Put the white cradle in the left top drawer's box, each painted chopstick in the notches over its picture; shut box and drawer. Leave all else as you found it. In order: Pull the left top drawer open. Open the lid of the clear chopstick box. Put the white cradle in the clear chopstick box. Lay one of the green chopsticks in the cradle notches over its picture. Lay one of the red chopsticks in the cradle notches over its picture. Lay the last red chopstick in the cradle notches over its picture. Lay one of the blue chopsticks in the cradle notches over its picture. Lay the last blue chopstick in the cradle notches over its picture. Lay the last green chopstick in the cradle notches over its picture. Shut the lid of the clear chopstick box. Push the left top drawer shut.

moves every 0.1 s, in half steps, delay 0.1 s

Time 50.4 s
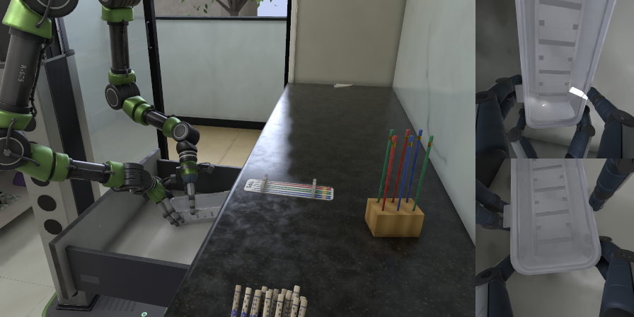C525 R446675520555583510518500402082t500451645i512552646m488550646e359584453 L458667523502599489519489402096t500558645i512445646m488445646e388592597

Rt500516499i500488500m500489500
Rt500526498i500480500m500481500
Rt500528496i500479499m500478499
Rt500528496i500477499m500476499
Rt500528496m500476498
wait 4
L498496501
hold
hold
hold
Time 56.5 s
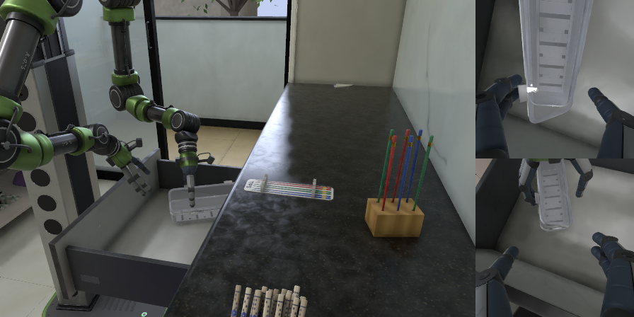C525 R424641515555583510519500402114t500434645i512565647m488565646e376566413 L459654518500600500519500402103t500561645i512442646m488440646e393593594

L504464475
L506462471
L505462469
L507464465
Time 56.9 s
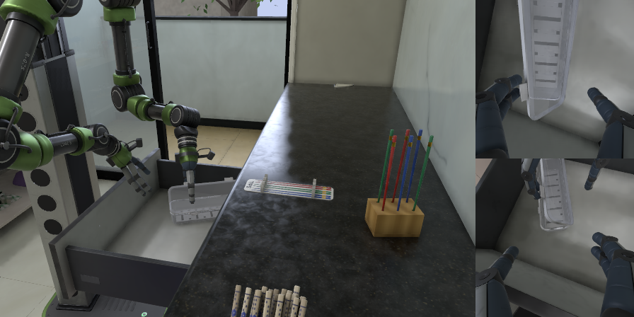C525 R424641515555583510519500402114t500434645i512565647m488565646e376566413 L460648514500600500519500402103t500561645i512442646m488440646e395593592

L506464461
L508466457
L508466454
L509470451
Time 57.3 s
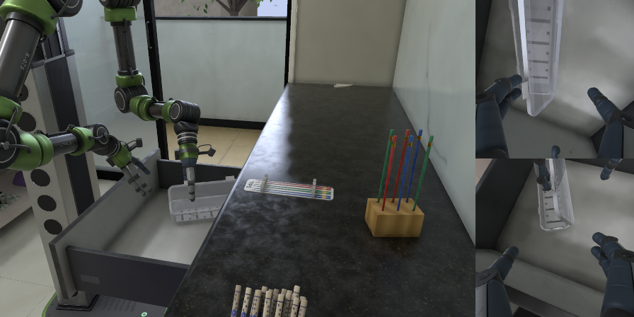C525 R424641515555583510519500402114t500434645i512565647m488565646e376566413 L462642506500600500519500402103t500561645i512442646m488440646e400593588

L508474447
L508480447
L508486447
L509492451
